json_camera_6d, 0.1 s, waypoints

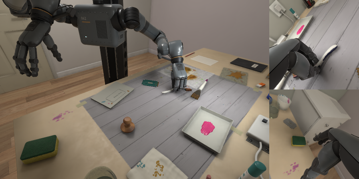R -302 -85 461, 0 82 57, -29 54 -79, 96, tips 17 -13 122, 29 106 124, 6 107 125, -18 107 121. L 225 -9 753, 0 83 56, -18 -55 81, 8, tips 16 -35 123, 25 -60 125, 6 -58 123, -13 -57 121. Camera 1187, 0 -82 -57
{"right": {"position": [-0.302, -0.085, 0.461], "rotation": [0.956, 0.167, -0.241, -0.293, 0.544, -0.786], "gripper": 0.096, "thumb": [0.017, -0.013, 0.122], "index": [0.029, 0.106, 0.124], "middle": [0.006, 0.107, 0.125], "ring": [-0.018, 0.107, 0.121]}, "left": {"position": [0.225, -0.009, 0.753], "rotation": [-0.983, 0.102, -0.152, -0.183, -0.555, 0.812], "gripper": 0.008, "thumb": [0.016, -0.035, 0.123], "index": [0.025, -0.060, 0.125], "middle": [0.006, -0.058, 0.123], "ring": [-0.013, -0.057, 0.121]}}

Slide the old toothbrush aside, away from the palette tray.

{"right": {"position": [-0.301, -0.085, 0.461], "rotation": [0.956, 0.168, -0.241, -0.293, 0.544, -0.786], "gripper": 0.096, "thumb": [0.017, -0.013, 0.122], "index": [0.029, 0.106, 0.124], "middle": [0.006, 0.107, 0.125], "ring": [-0.018, 0.107, 0.121]}, "left": {"position": [0.232, -0.014, 0.764], "rotation": [-0.992, 0.071, -0.107, -0.128, -0.560, 0.818], "gripper": 0.000, "thumb": [0.017, -0.044, 0.121], "index": [0.025, -0.053, 0.122], "middle": [0.006, -0.059, 0.124], "ring": [-0.013, -0.055, 0.120]}}
